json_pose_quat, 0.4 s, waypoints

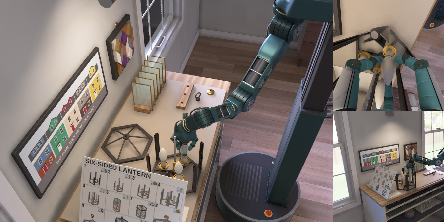R 393 408 970, 2 4 -100, -97 25 -1, 35, tips 0 -26 152, 22 13 153, -23 13 153. Base. Camera 174 1265 2116, 23 -66 -71, -95 -30 -3
{"arm": {"position": [0.393, 0.408, 0.970], "rotation": [0.021, -0.612, 0.791, 0.010], "gripper": 0.035, "thumb": [0.000, -0.026, 0.152], "index": [0.022, 0.013, 0.153], "middle": [-0.023, 0.013, 0.153]}, "base": [0.000, 0.000, 0.000]}

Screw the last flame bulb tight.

{"arm": {"position": [0.393, 0.406, 0.970], "rotation": [0.027, -0.872, 0.490, 0.000], "index": [0.023, 0.013, 0.152], "middle": [-0.023, 0.014, 0.153]}}
